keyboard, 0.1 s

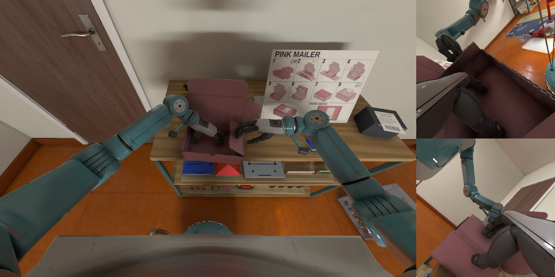R 137 448 304, -60 80 6, -79 -61 7, 49, tips 15 14 124, 21 78 125, 4 79 125. L -2 523 333, 1 100 1, -99 1 10, 84, tips 16 4 124, 21 -93 126, 4 -97 125. Base. Head 0 56. Camera 1300, 0 83 56, 100 0 0

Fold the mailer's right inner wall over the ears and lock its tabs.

R> a3 f7 l3 L> x15
